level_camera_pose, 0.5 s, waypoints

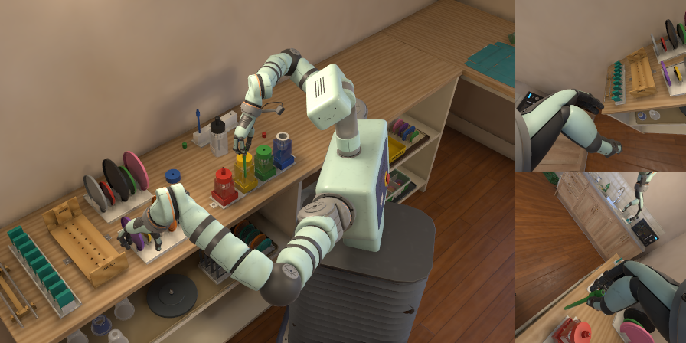R -40 1086 1271, 0 100 -1, -60 -1 -80, 8, tips 14 28 104, 20 47 106, 5 49 105. L -276 1019 839, 0 100 0, 99 0 -16, 60, tips 13 -3 104, 20 -75 105, 6 -76 105. Base. Camera 1361, 0 68 73, 100 0 0
R490772568500600499440499420008t500500500i500500500m500500500 L431755460500600500599500484060t500500500i500500500m500500500 B500500500

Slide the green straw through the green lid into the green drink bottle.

R490772568500600499440499420000t501507498i499496499m500495498
